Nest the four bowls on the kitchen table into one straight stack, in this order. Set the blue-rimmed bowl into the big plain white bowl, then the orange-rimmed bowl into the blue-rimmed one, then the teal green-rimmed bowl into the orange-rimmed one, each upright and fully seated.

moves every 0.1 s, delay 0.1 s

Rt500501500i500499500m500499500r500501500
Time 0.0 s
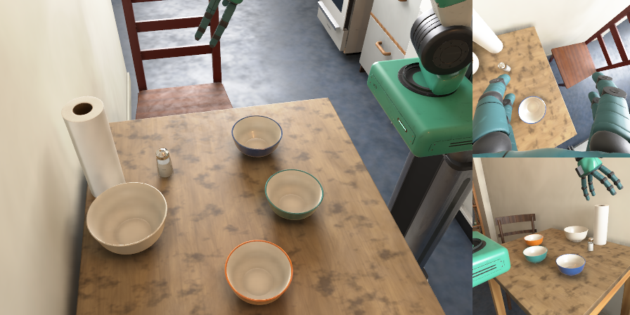C546 R483620483457587525518481597126t518426647i518574647m482574647r482426647e578532464

R500502495499498500500t500512500i500488500m500488500r500512500
R500506488498496499500
R501511477496492499500t500510499i500489499m500489499r500511499
R501517465494488499500t500507499i500490499m500490499r500510499
R502521456493485499500t500506500i500489500m500489500r500511500
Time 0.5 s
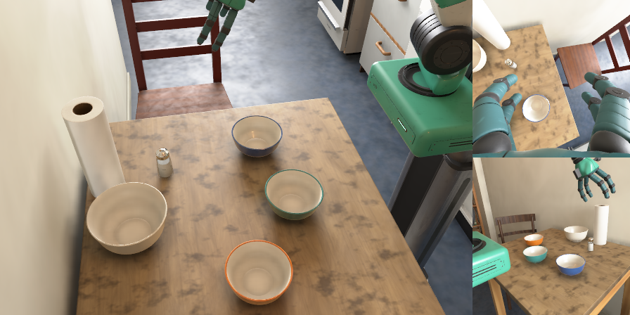C546 R484623476456588518511485598105t518439647i518560647m482560647r482440647e578532463

R503523450492484500500t500505500i500488500m500488500r500512500
R505523449492483501500t500506500i500488500m500488500r500512500
R506523449493483502500t500507500i500488500m500488500r500512500
R507522452495484503500t500508500i500488500m500488500r500512500
R508523456497486503500t500509500i500488500m500488500r500512500
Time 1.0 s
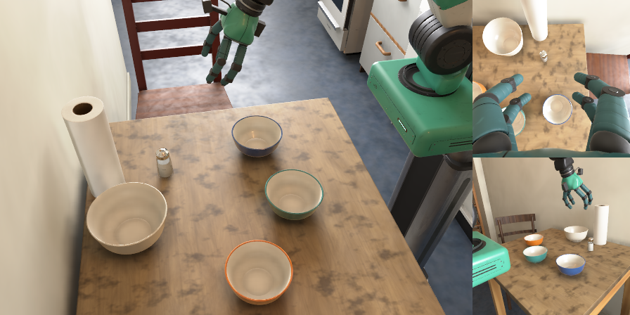C546 R486635448453588493480497598075t518450647i518541647m482541647r482459647e574533458

R511524463499488503500t500509500i500488500m500488500r500512500
R512524469501489504500t500509500i500488500m500488500r500512500
R515526476504490503500t500512500i500488500m500488500r500512500
R517528482507491503500t500512500i500489500m500489500r500511500
R518527490509493501500t500512500i500495500m500495500r500505500
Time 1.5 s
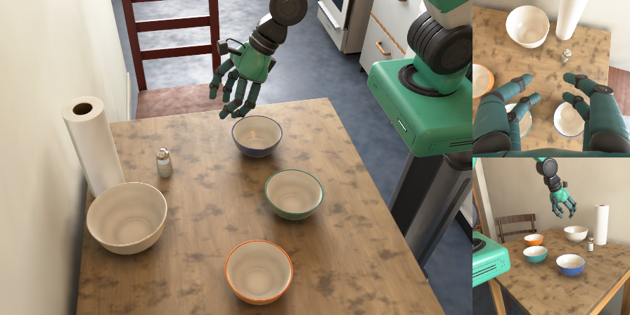C546 R492649434450586488462491592041t518467647i518524647m482524647r482476647e569536452

R520526497511495500500t500512500i500495500m500495500r500505500
R520524502512496499500t500506500i500498500m500498500r500502500
R525528507515496497500t500509497i500483494m500483494r500517494
R529531513517495495500t500504500i500499500m500499500r500501500
R531530518518495494500t500511496i500485494m500485494r500515494
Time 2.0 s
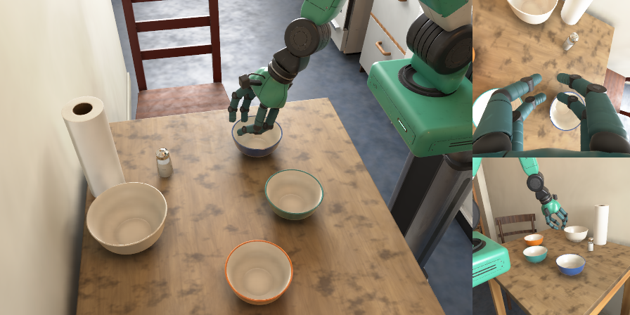C546 R504663436453588503454472584015t518481645i518512644m482512644r482488644e565539445

R532528520519496493500t500498502i500507503m500507503r500493503
R532527521518496493500t500499501
R532526523518496492500
R529526523516496492500
R525527521514496493500i500502500m500502500r500498500
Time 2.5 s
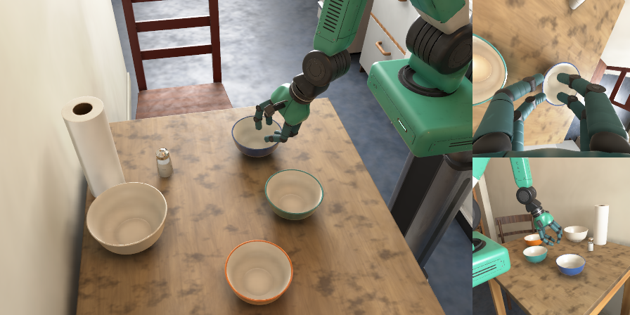C546 R520676447463589528443455569021t518481646i518518647m482518647r482482647e557546437

R517524514509497495500
R509519508504499496500
R504512503
R501506501
R500502500
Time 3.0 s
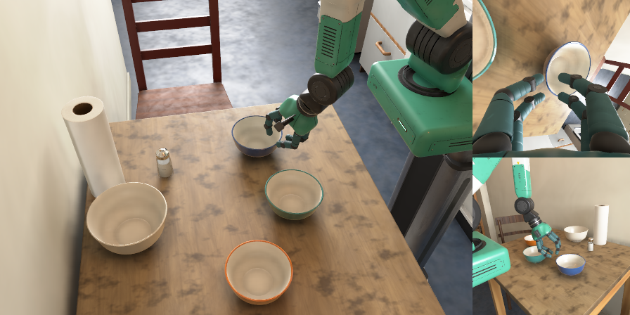C546 R525685452468588534439453564022t518481646i518519647m482519647r482481647e550554433

hold
hold
R499507501500499500500
R497514503
R495522505
R494525505t500504500i500495500m500495500r500505500
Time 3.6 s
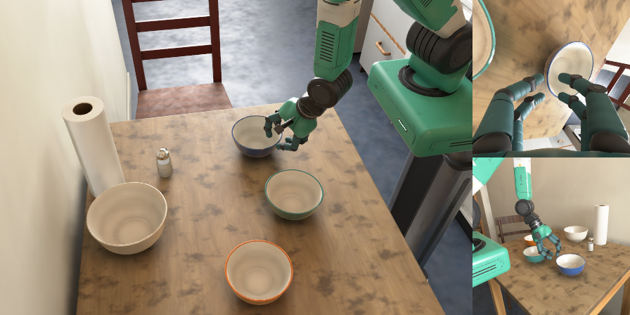C546 R525687452467588534438453563022t518481646i518519647m482519647r482481647e547556432

R496522504
R497516502500501500500t500504500i500495500m500495500r500505500
R499508501t500504500i500495500m500495500r500505500
Rt500504500i500495500m500495500r500505500
Rt500504500i500495500m500495500r500505500
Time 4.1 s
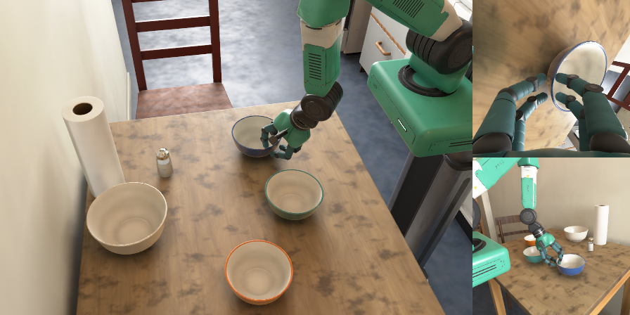C546 R523697454468588534439453564012t518486646i518514647m482514647r482486647e539566431

Rt500504501i500499500m500499500r500505500
R500500500t500504501r500505500
Rt500505500r500505500
Rt500502499i500495499m500495499r500503499
Rt500511494i500480491m500480491r500517491
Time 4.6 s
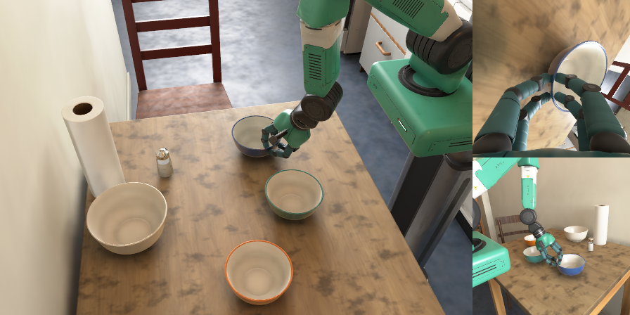C546 R523697454468588534439453564003t518493647i518512647m482512647r482493647e539566431

Rt500522486i500465478m500464478r500532478
R500499500t500529479i500457467m500456467r500542466
R499494500500498500500t500528480i500458468m500458468
R499487500500496500500t500527481r500540468
R497481499500492500500t499526482
R495477497500487501500
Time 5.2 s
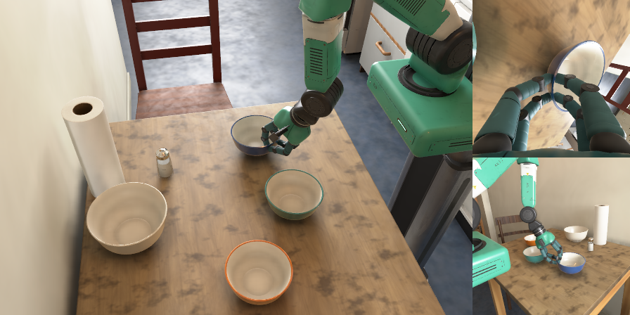C546 R522694454467589533436454562000t519496644i518509646m482509646r482495645e541563432

R492476495500483501500
R489477494500481501500
R486479493500480500500
R484481491501479500500
R483482490501480501500t499525484
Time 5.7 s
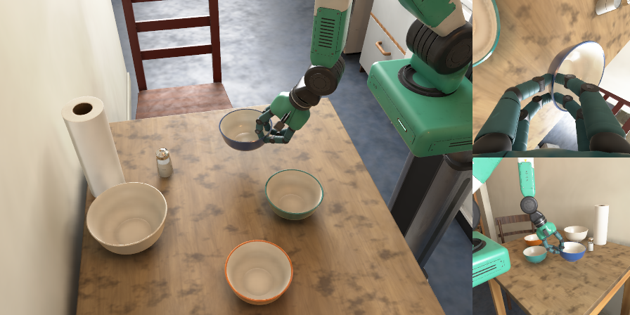C546 R517682451458589520420454539000t519496644i518509646m482509646r482495645e549552440

R482484489500480501500
R480485489500480500500
R480487489500479500500
R480488488500479500500
R480490488500480500500
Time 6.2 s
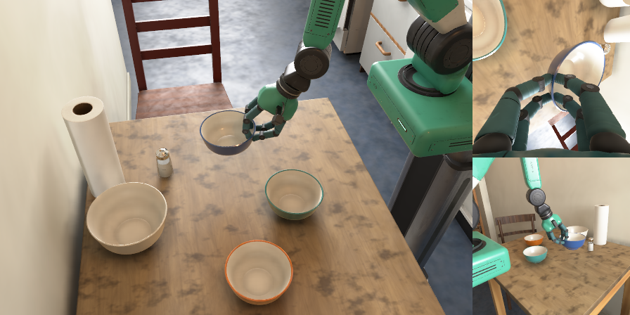C546 R506675444454589503411454504000t519496644i518509646m482509646r482495645e554546447

R478490487499481501500
R478490486499481501500
R471489481500485500500t499524484i500457467m500458467r500539469
R461488474500491500500
R453488467500494501500
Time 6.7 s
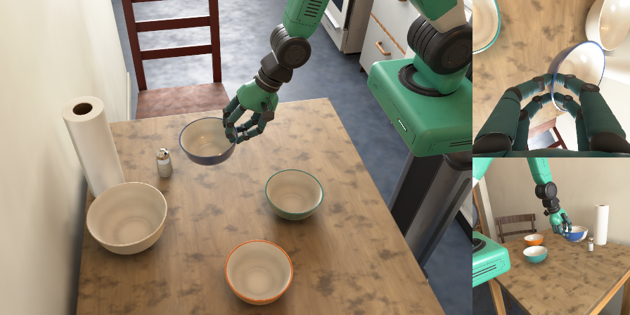C546 R492670435456589490413454480000t519496644i518509646m482509646r482495645e553547449

R452489465500495501500
R454491464500496501500
R453493462499496501500
R455496460500496501500
R456497460500495501500
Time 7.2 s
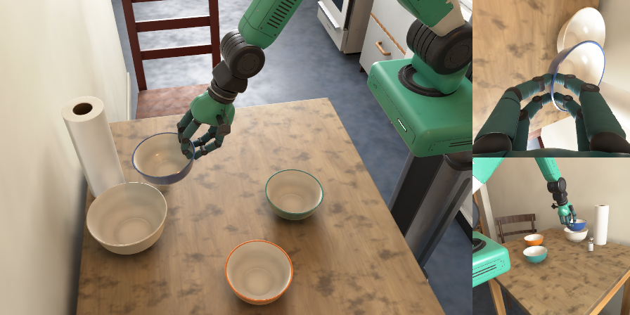C546 R467666416457589487415455473000t519496644i518509646m482509646r482495645e545556441

R461499462500495501500
R466501464499496501500
R475504472499497501500
R484504480499498501500
R493504490t499524485i501457466r501539470
